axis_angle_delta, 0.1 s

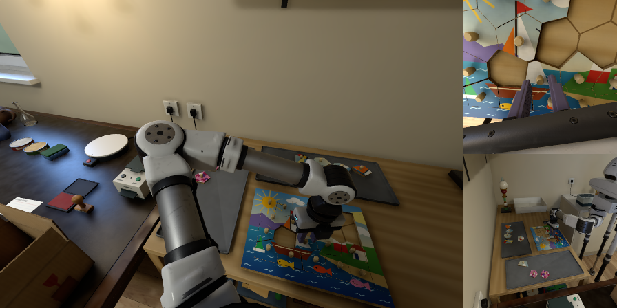R 551 -151 47, 0 0 -100, 25 -97 0, 27. Base. Camera 255 15 561, 77 14 -62, 18 -98 0

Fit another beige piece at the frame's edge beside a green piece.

position: 0.0 0.0 2.1; rotation: -0.68 0.65 -0.35 0.1
base: 0.0 0.0 0.0
